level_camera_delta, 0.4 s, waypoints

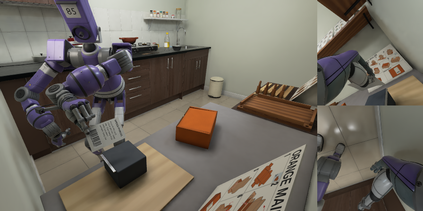R -641 673 924, -5 31 95, -38 87 -31, 96, tips 15 -9 123, 21 104 125, 4 104 125, -13 104 122. L -224 289 428, 56 70 -46, -53 72 45, 0, tips 16 -42 123, 21 -51 125, 6 -44 63, -10 -42 56. Base. Camera 1238, 0 43 90, 100 0 0

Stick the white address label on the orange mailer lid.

R500500500t500500501i500500500 L498492501500500500500t504489495i499514493m500499499r500499500 B500500500
